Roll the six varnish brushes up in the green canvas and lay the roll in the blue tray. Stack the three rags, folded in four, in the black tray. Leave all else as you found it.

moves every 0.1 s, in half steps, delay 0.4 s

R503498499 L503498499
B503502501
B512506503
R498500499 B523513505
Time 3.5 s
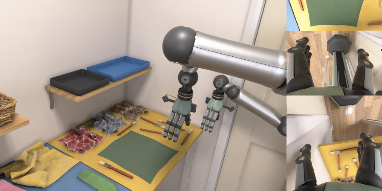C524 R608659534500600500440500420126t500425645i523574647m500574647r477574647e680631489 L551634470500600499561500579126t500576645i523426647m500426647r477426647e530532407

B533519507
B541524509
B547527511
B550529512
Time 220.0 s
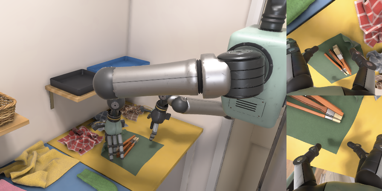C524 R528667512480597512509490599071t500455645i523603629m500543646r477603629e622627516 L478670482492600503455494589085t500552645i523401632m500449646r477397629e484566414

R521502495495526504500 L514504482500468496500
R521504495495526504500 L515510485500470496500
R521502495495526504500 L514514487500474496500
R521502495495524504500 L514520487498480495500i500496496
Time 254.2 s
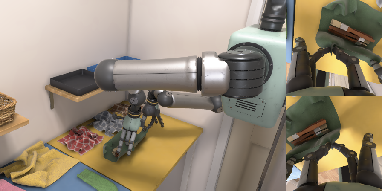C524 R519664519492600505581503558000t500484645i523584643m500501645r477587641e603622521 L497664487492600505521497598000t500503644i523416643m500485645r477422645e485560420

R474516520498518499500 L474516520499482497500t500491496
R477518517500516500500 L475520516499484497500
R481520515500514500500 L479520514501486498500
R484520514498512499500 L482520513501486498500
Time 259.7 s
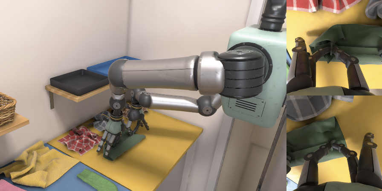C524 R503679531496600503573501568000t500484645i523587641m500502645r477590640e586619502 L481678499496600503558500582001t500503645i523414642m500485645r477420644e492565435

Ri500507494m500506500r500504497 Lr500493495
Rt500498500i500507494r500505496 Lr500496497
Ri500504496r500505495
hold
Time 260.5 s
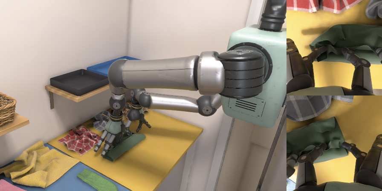C524 R503679531496600503573501568042t500469645i523602629m500529646r477599632e586619502 L480678499496600503558500582042t500530645i523399631m500471647r477399630e492565435

R500496500 L500496500
R497492501r500503498 L498494499
R496486500 L496488500
R495480502r500504496 L494482499
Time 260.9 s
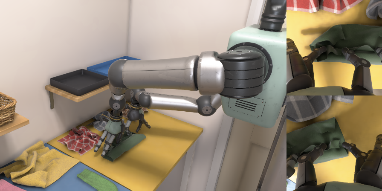C524 R503680531496600503573501568042t500469645i523602629m500529646r477598633e586618502 L480679499496600503558500582042t500530645i523399631m500471647r477399631e492565435

R490478502502498501500r500503497 L492478498
R486478501501494503500 L489480499503498504500
R481482501504488505500 L489482499505498507500
R477484501508482506500 L488484498506498510500
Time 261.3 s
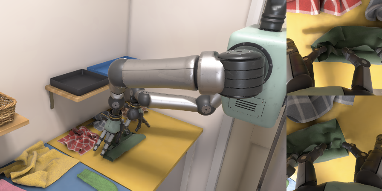C524 R502677532496600503573501568042t500469645i523602629m500529646r477600631e585618503 L479677499496600503558500582042t500530645i523399631m500471647r477399631e492563435

R475486500507478508500 L484486496508498511500
R475490500507478508500 L484488496510496512500
R479492500508482506500 L488490498508496511500
R487494500506486506500 L492492498505498507500
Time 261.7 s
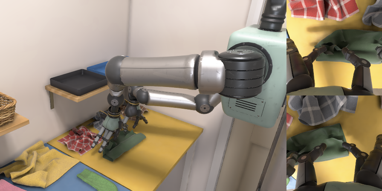C524 R497674532492600506567501574042t500469645i523602629m500529646r477602629e583616504 L476673499491599506557500582042t500530645i523399631m500471647r477399631e490561432

R493496501504492505500 L496494498502500505500
L501496498501500503500
L503498499
hold
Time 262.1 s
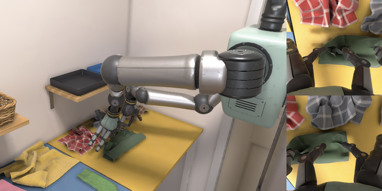C524 R492672532486599509556500583042t500469645i523602629m500529646r477602629e582616502 L472671498483598511555500584042t500530645i523399631m500471647r477399631e487559428

hold
hold
Re503502506
Re510506510
R504496502e512506511
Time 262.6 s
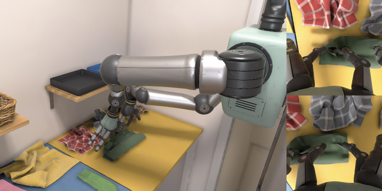C524 R491672533485598510555500583042t500469645i523602629m500529646r477602629e582616502 L472671498482598512555500584042t500530645i523399631m500471647r477399631e487559428

Re509504509
Re507502508
hold
R502500501e501500507 L502500501t500499500m500502500r500498498
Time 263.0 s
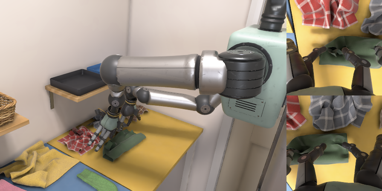C524 R491672533486598510555500583042t500469645i523602629m500529646r477602629e585618504 L472671498482598512555500584042t500530645i523399631m500471647r477399631e487559428

R500504500498500499500e496498507 L502506505499498497500t500494499i500500499m500509498r500499499
R498510504497500496500 L502512513497496494500t500498500i500499499m500502500r500498498
R494514503496500495500 L502518522495496493500i500498498r500497497
R494516503496500495500 L502522522495498493500i500497498
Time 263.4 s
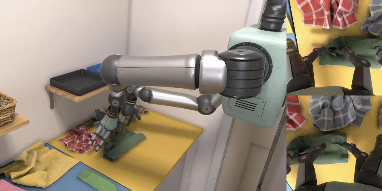C524 R491672533485598510555500583042t500469645i523602629m500529646r477602629e587619505 L472671498482598512555500584042t500530645i523399631m500471647r477399631e487559428

R495518502 L502522517497498494500i500496496
R498518499498498499500 L502520508498498495500i500498498
R504518497 L504520502
R504518497 L504518497
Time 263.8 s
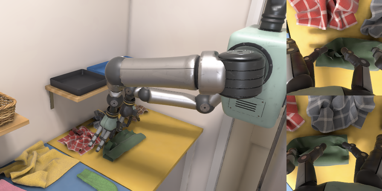C524 R490675534489599507555500583042t500469645i523602629m500529646r477602629e584617506 L472675502487599508553500585036t500528645i523400631m500474647r477400631e492563435

R504518497 L505518496
R503514499 L502514496
R503510499 L503510499
R503506499 L503506499
